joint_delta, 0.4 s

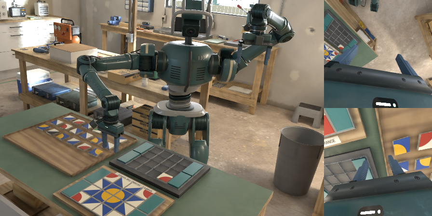R joints 91 64 -107 98 -92 73 71, 452 -357 64, 0 1 -100, -61 -79 -1, 57. L joints 157 47 -119 99 -45 106 -132, 349 242 458, 1 0 -100, 0 100 0, 110. Torso joints 427. Base. Camera 1681 -238 750, -93 7 -37, 5 100 7

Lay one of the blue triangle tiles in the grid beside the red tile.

R493694506544483506351500
